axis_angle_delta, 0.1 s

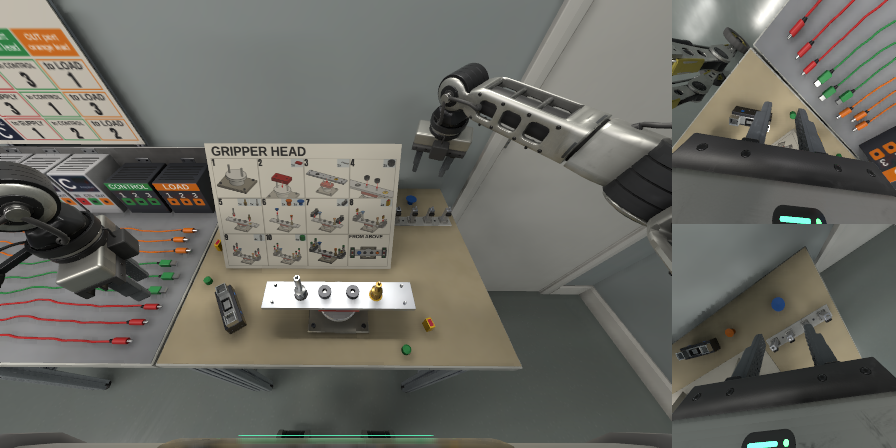R 606 -239 1020, 24 -8 -97, -34 -94 0, 55. L 301 350 990, 1 0 -100, 84 54 0, 34. Base. Head 0 49. Camera 118 0 1360, 66 0 -75, 0 -100 0

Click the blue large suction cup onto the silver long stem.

right position: 3.6 -0.3 -3.5; rotation: -0.17 -0.52 0.84 4.7
left position: 0.0 0.0 0.0
head: 0.0 -0.1
